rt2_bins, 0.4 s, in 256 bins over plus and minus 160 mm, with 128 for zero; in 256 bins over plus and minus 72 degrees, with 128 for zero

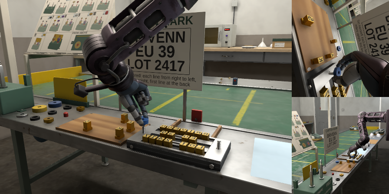R 416 -93 51, 18 -39 -90, 92 39 1, 23, tips 13 21 104, 21 56 105, 5 57 105, -9 36 47, -18 35 43. Base. Camera -54 -371 242, 84 48 -24, 49 -87 -1

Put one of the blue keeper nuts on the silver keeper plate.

0 128 126 129 128 128 128 229 127 125 129 128 129 129 128 129 129 128 128 128 128 128 128 128 128 128
